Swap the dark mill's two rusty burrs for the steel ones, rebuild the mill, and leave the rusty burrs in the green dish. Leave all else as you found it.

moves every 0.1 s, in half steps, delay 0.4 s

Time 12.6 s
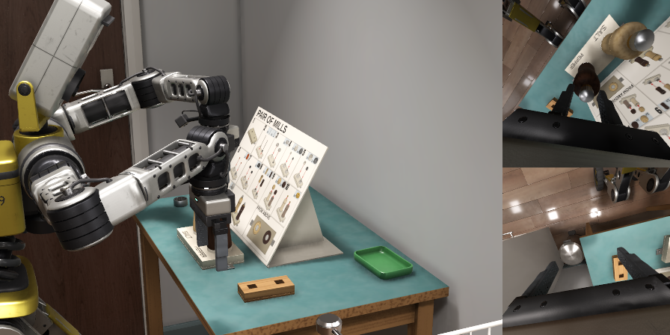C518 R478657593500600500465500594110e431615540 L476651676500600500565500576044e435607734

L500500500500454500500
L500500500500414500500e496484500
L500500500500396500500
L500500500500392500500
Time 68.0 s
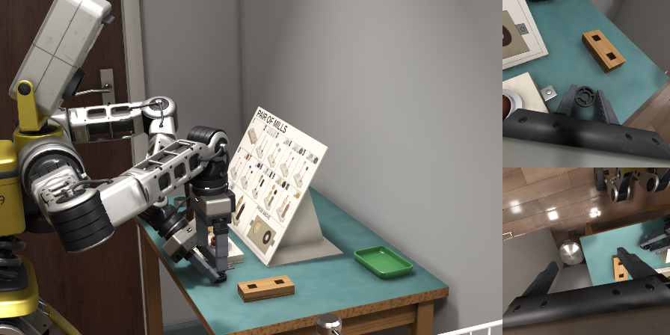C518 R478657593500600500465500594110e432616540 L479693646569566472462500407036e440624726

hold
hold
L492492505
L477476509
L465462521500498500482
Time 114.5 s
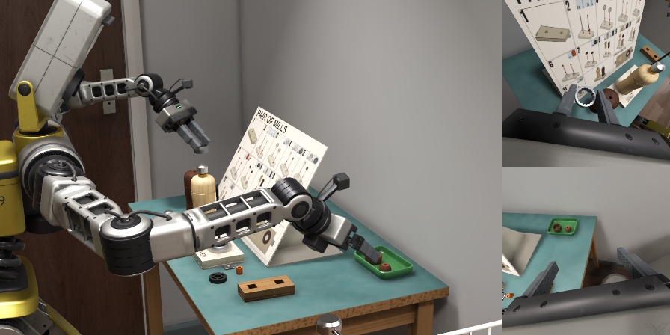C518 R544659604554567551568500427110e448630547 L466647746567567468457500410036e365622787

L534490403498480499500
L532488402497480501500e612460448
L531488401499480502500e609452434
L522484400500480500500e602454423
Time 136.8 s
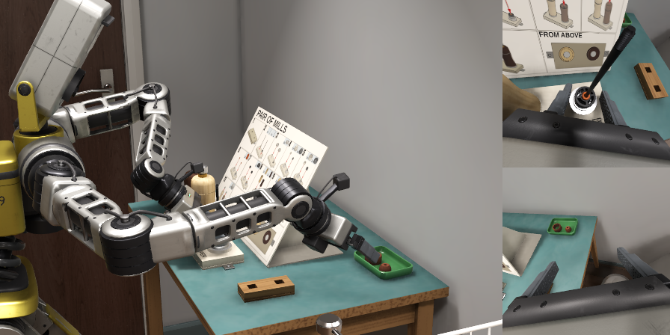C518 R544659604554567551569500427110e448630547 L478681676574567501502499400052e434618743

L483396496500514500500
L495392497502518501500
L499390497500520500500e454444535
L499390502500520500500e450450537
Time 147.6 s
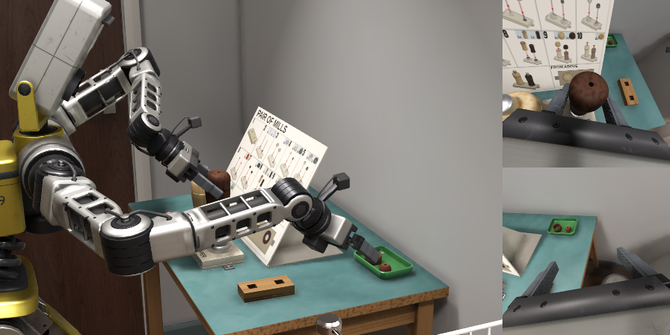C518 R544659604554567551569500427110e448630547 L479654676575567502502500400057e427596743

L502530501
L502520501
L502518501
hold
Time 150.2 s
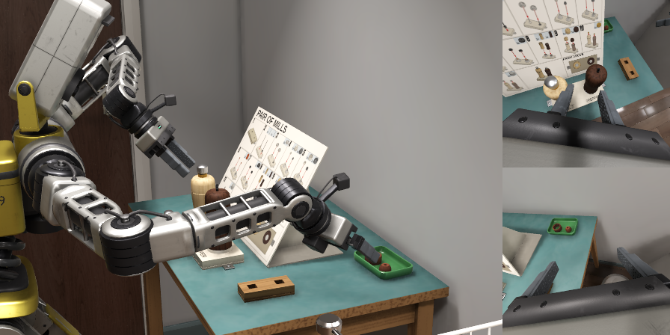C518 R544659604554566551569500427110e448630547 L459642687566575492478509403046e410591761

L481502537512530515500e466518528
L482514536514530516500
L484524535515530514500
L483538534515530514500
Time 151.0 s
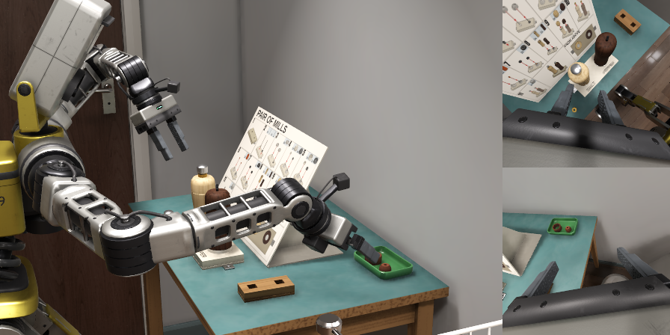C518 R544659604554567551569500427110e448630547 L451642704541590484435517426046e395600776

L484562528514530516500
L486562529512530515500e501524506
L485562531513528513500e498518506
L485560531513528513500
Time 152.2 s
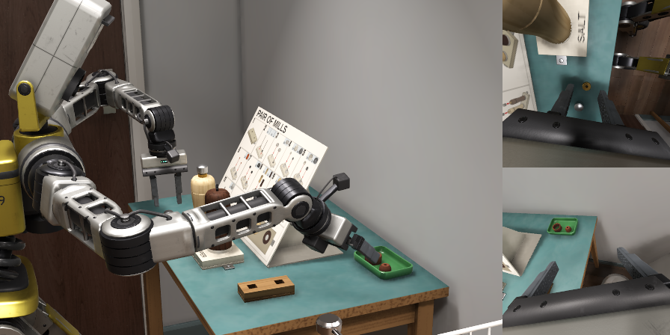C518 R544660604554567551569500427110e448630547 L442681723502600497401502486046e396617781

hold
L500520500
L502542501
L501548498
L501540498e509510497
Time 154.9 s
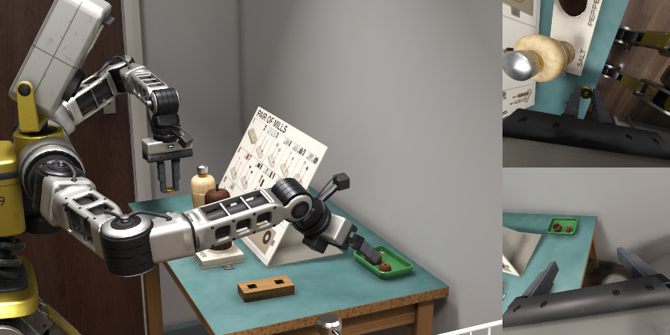C518 R544659604554567551568500427110e448630547 L448660701500600500413500452020e415601763

L582462446499464497500
L575476453501468498500
L563494462501472498500
L538520477499484497500
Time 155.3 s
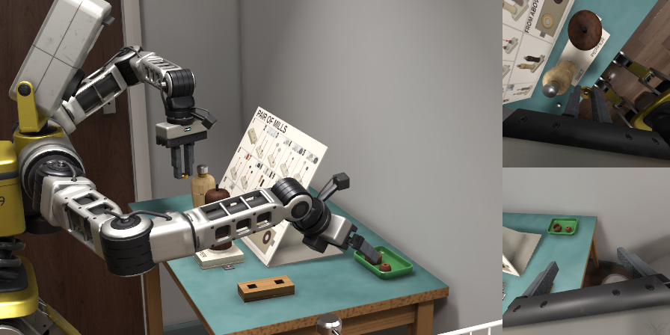C518 R544659604554567551568500427110e448630547 L460647687499600501430500429020e425594746

L517538492
L506530499500500500500
hold
hold
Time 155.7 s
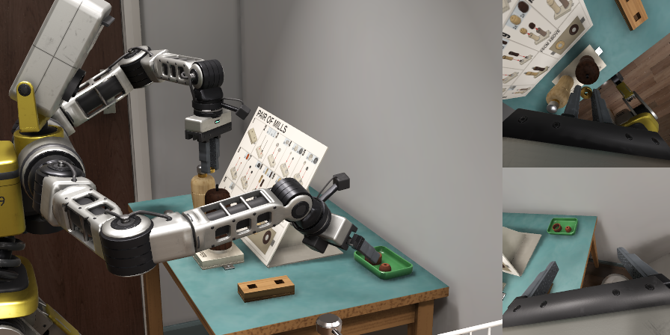C518 R544660604554567551568500427110e448630547 L475643677500600501448500415020e431595732

hold
L502506501e497496501
L502512501
L500514500
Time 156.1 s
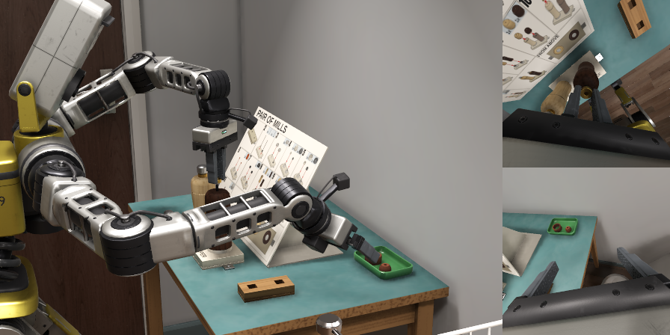C518 R544659604554567551569500427110e448630547 L476648676500600501448500415020e432596732

L500516500
L500516500
L500514500
L500508500
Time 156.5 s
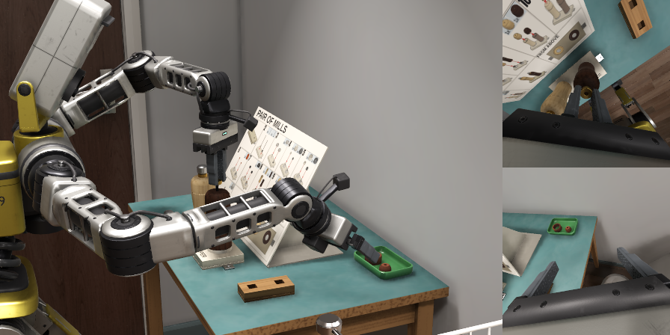C518 R544659604554567551569500427110e448630547 L477650676500600501448500415020e432596732

hold
hold
L500500500
L500502500500500500514
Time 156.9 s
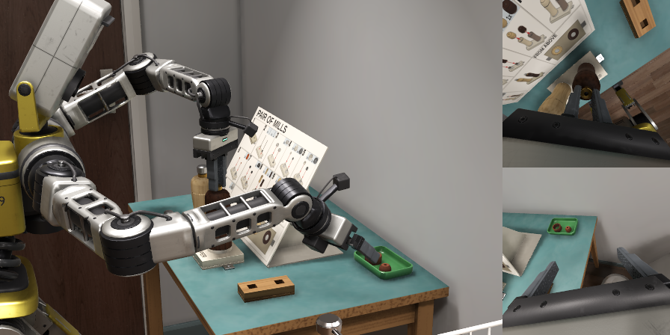C518 R544659604554567551569500427110e448630547 L477653676500600501448500415020e432598732

hold
hold
hold
L500496500
L500474500
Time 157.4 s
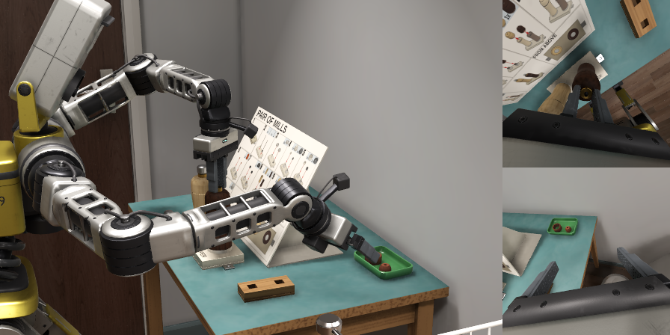C518 R544659604554567551569500427110e448630547 L477653676500600501448500415034e432598732

L497452505500498500513
L486450522498494499500
L475458543500488500500
L462474566500484500500
L453488581500480500500
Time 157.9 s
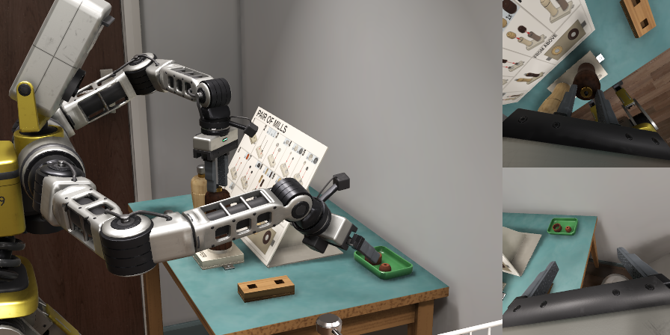C518 R544660604554567551569500427110e448630547 L477651676500600501448500415034e432597732

L450498589499478502500
L450504589501476503500
L449518586502476501500e438504574
L451534583500476500500e437512571
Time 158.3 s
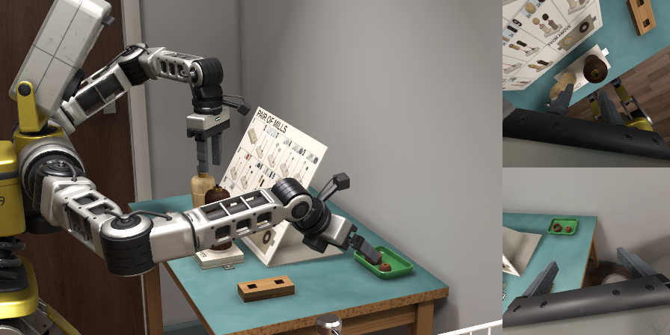C518 R544660604554566551569500427110e448630547 L470642687501600500457500410047e423592746

L456550576500476500500
L460562569502476501500
L463572564501476503500
L466576561499478502500
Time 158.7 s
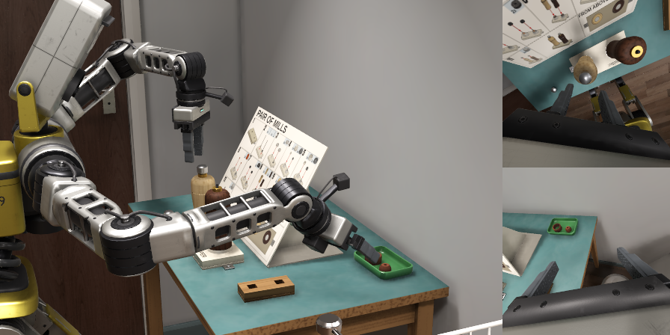C518 R544660604554566551569500427110e448630547 L459645706500600500473500404047e410593763

L468578558500478500500
L468578558500478500500
L466576557500478500500e448536533
L467572555500478500500
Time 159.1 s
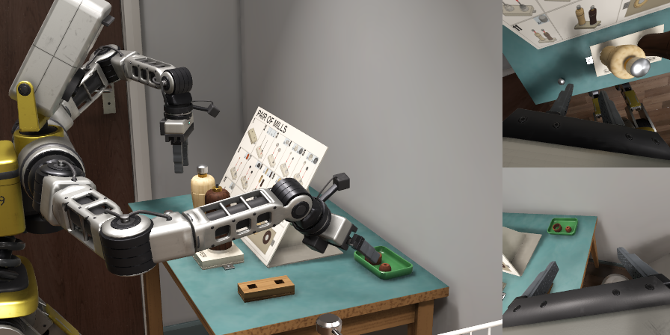C518 R544660604554567551569500427110e448630547 L451659721500600500491500400047e399602775

L475558543502484501500
L482542531502488501500
L492522516
L497506505
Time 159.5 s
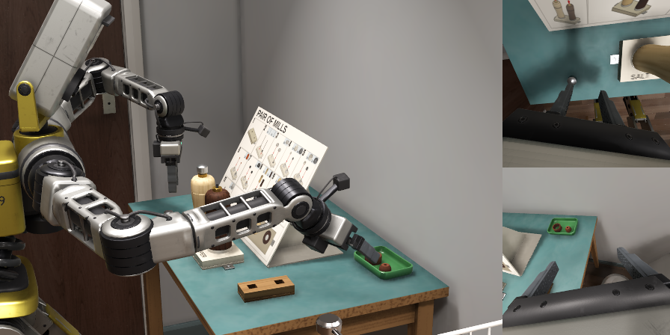C518 R544660604554567551569500427110e448630547 L444674733500600499506499400047e391608780

hold
hold
L500522500
L500546500
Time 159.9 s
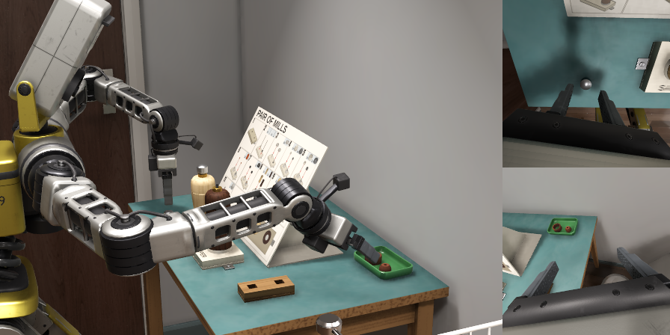C518 R544659604554567551569500427110e448630547 L440683740500600500516500401047e385614784

L498554499
L498546499
L500526500
hold
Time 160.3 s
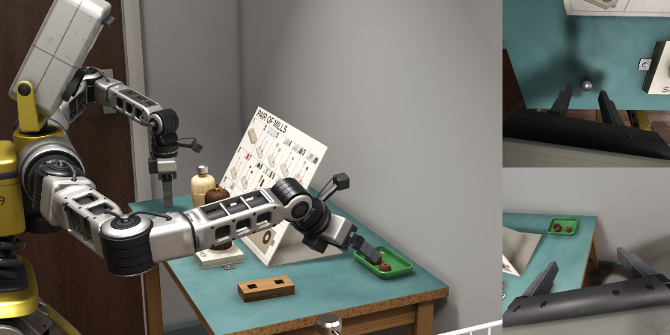C518 R544659604554567551569500427110e448630547 L440688740500600500515500401047e386615784

L500500500
L500500500500500500466
hold
hold
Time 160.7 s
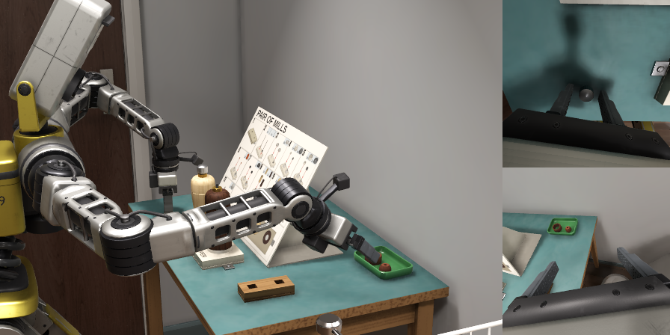C518 R544659604554567551569500427110e448630547 L440694740500600500515500401047e387618784

hold
hold
hold
L501472498
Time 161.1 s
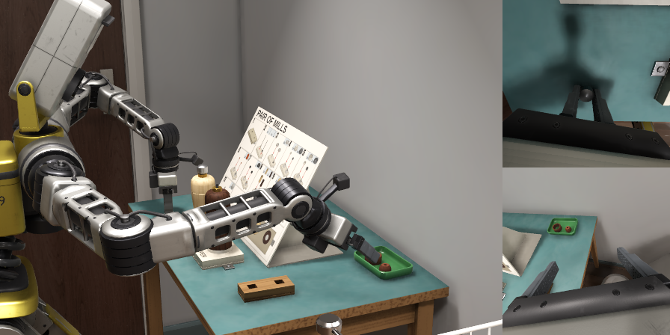C518 R544659604554567551569500427110e448630547 L440694740499600500515500401024e387618784

L502444494500498500500e491472499
L505428470500490500500e512462489
L511426443500484500500e534458481
L516426427500480500500e550454470
L515428422500476500500
L516432420499476502500
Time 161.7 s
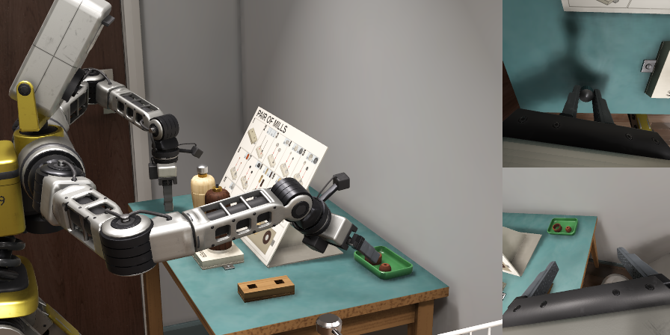C518 R544659604554567551569500427110e448630547 L441684737500600500519500402024e387613783

L518432421499476502500
L521434419500476500500
L529436419498476499500
L539440421498476499500e549454434
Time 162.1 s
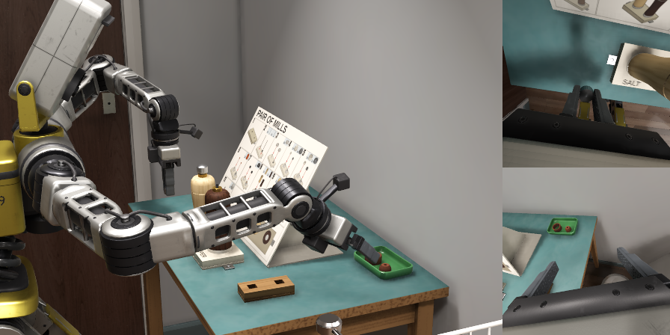C518 R544660604554567551568500427110e448630547 L444669720500600500535500406024e399603775

L549446424500476500500e549458427
L559454426500476500500e550470423
L567460429498476499500e549480420
L573462431498476499500
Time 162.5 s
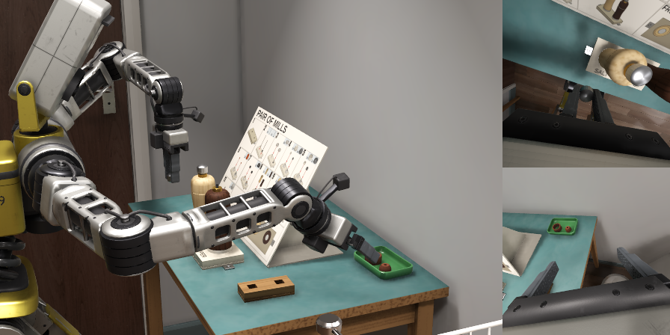C518 R544659604554567551568500427110e448630547 L450654703500600500551500414024e410593762

L575468434500478500500
L567482443500480500500
L555496455498482499500
L534518472499488497500
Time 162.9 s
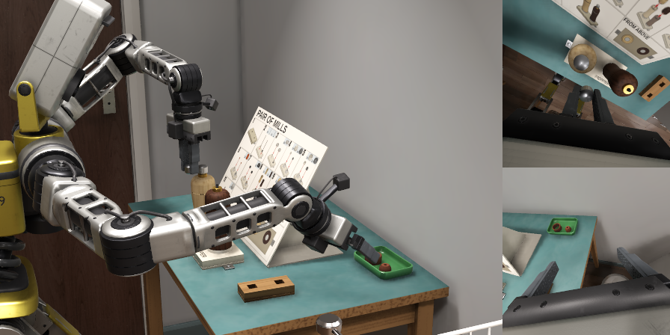C518 R544659604554567551568500427110e448630547 L464645687499600500566500425024e421588744

L516536489
L504528498
hold
hold
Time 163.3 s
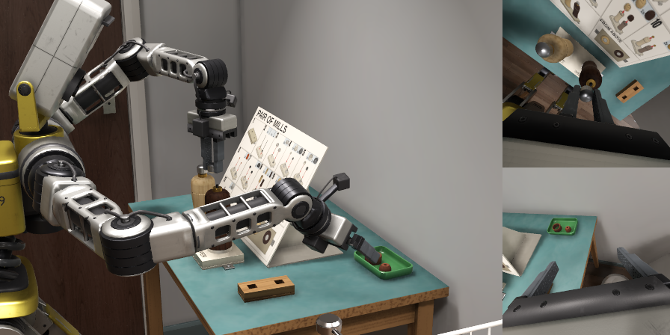C518 R544659604554567551568500427110e448630547 L476644676499600500575500434024e428589730

hold
L502506501
L502512501
L500514500
L500512500
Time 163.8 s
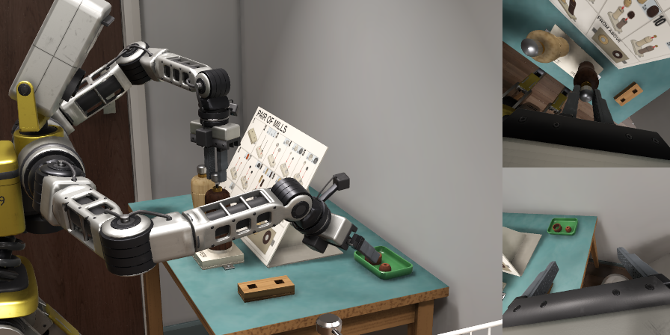C518 R544659604554567551569500427110e448630547 L476647676500600500576500434024e429590731

L500508500
hold
L502502501
hold
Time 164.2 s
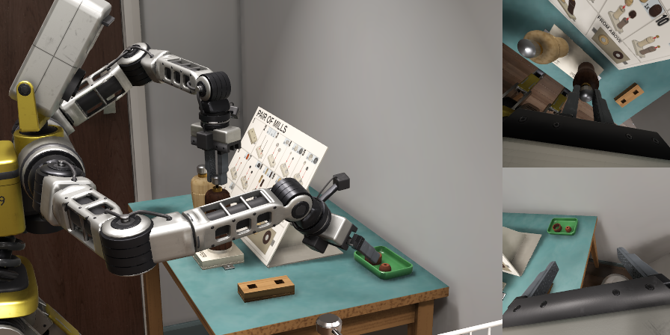C518 R544659604554567551569500427110e448630547 L477650676500600500576500434024e429592731

L502502501500508500500
L502502501501542498500
L502502501501580498500
L502502501500598500500
L502502501500602500500
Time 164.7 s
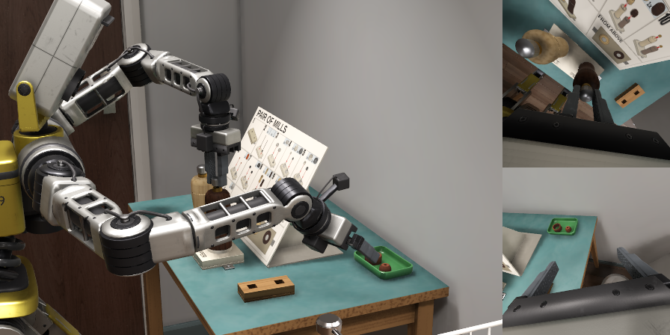C518 R544659604554567551569500427110e448630547 L476650676500600500574500433024e429592731

L502502501500604500500
L502502501500604500500
L502502501500602500500
L502502501498602499500
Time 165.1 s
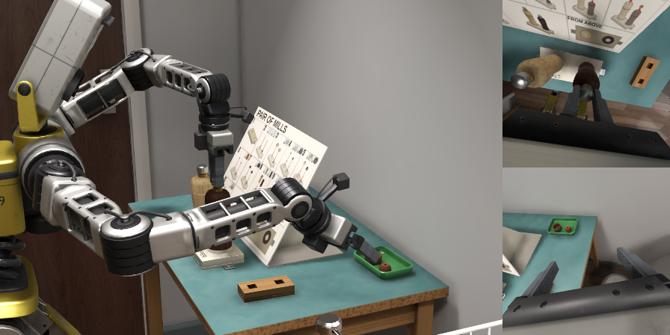C518 R544659604554567551569500427110e448630547 L476650676500600500516500401024e431596732

L502502501498602499500
L502502501500602500500e503510502
L502502501500602500500
L502502501500602500500
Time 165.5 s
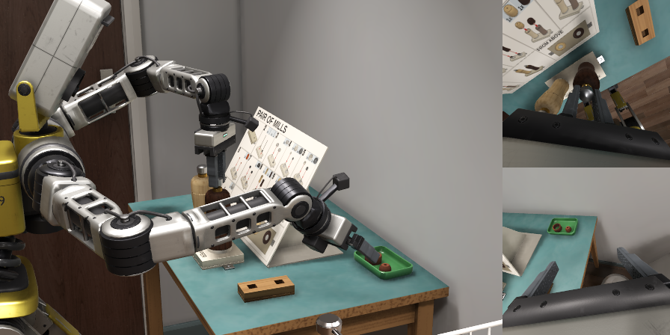C518 R544659604554567551569500427110e448630547 L476650676500600500442500418024e433600734

L502502501500602500500
L500502500500602500500
L500502500500602500500
L502502501500602500500
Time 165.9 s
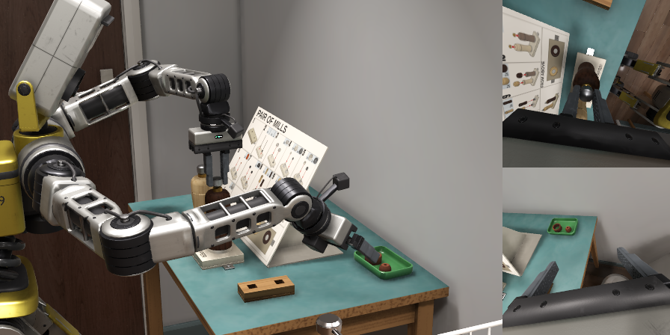C518 R544659604554566551569500427110e448630547 L476650676500600500402500481024e434603734

L502502501500602500500
L500502500500602500500
L500502500500602500500
L500502500500602500500
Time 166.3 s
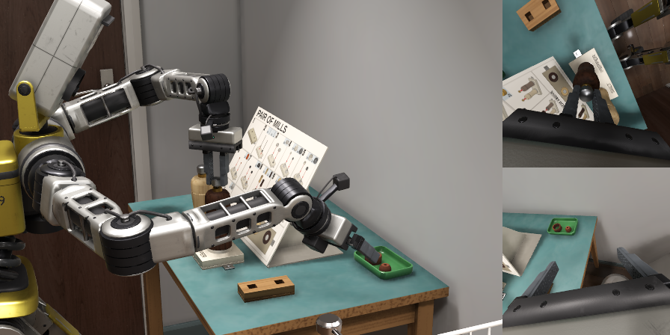C518 R544659604554567551569500427110e448630547 L476650676500600500416500555024e435606734

L502500501500602500500
L502500501500602500500
L500500500500602500500
L500500500500596500500
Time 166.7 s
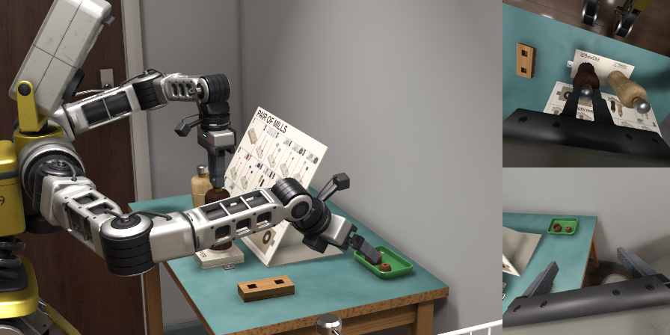C518 R544659604554567551569500427110e448630547 L476650676500600500478500598024e436609734

L500500500500560500500
hold
hold
L502500501500500500500
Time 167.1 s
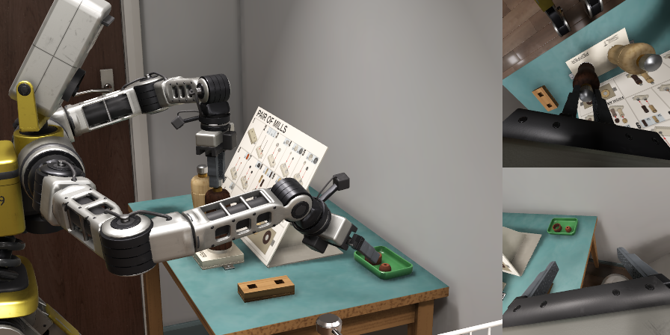C518 R544659604554567551569500427110e448630547 L476650676500600500551500586024e436611734

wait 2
L502500501500500500513
hold
L500500500
hold
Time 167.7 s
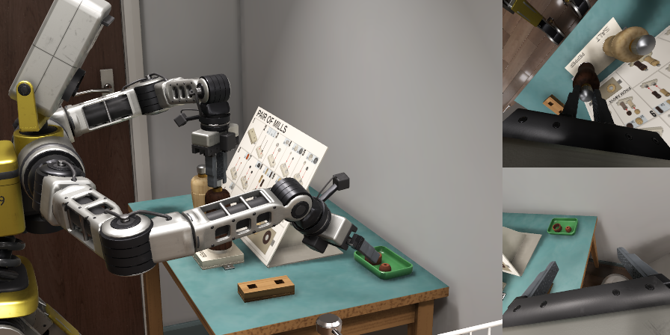C518 R544659604554567551569500427110e448630547 L476650676500600500558500581024e436612734

L498500499500492500500
L500500500500456500500
L500500500500416500500e496488502
L500500500500398500500
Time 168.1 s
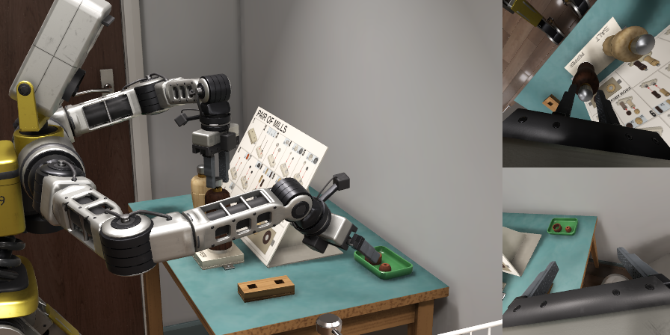C518 R544659604554567551569500427110e448630547 L477650676500600500558500581037e436612734

L500500500500396500500
L500500500500394500500
L500500500500394500500
L500500500500394500500
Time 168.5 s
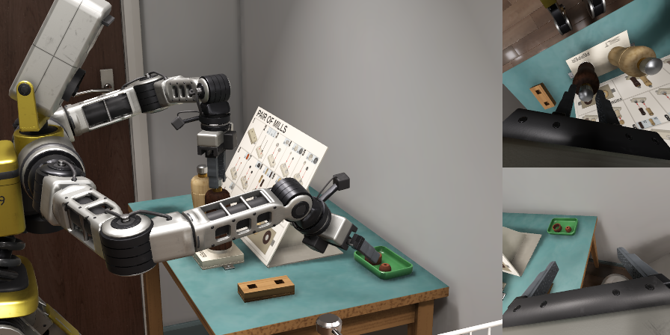C518 R544659604554567551569500427110e448630547 L477650676500600500520500598037e436610734

L500500500500394500500
L500500500500394500500e493480500
L500500500500394500500
L500500500500394500500
